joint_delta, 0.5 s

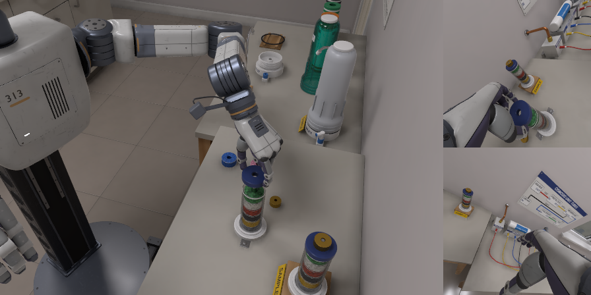R joints 120 60 -76 113 90 -99 52, 472 -256 417, 0 0 -100, 100 0 0, 96, tips 15 -12 123, 21 106 124, 4 106 125, -13 107 122, -28 104 102. L joints 82 50 -71 108 64 -78 45, 587 186 208, 0 0 -100, -98 21 0, 34, tips 15 -14 124, 15 -81 125, 6 -44 63, -10 -43 56, -22 -41 51. Torso joints 669. Base. Camera 843 -304 800, -42 60 -68, 81 58 1

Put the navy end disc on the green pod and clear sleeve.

L496505500499498505496485t500485498i501516498m500500500r500501500l500500500
